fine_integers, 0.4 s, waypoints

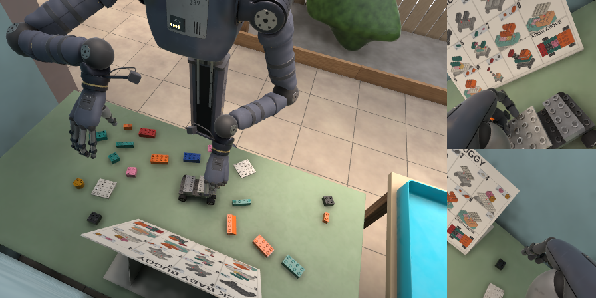R 468 -117 271, 0 0 -100, 100 0 0, 96, tips 15 -12 123, 21 106 124, 4 106 125, -13 107 122, -28 104 102. L 403 172 59, 1 -10 -100, -98 -18 1, 36, tips 15 -12 111, 15 -81 112, 6 -45 63, -10 -43 56, -22 -42 51. Base. Camera 831 290 883, -58 -11 -81, -29 96 8
46849,-11730,27084,22213,22211,22,9600,1492,-1204,12306,2112,10564,12424,393,10632,12533,-1256,10668,12163,-2815,10435,10223,40316,17216,5929,23571,-19712,1082,3607,1519,-1169,11132,1496,-8084,11155,627,-4467,6330,-1037,-4282,5584,-2165,-4231,5055,0,0,0

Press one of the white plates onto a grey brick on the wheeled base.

46981,-11678,27038,22215,22214,2,9600,1492,-1200,12307,2112,10562,12425,393,10631,12533,-1256,10666,12164,-2815,10434,10224,40196,17254,4160,23547,-19682,963,2019,1596,-2621,10952,1726,-6722,10791,627,-4490,6388,-972,-4259,5718,-2114,-4239,5049,-17,0,-1
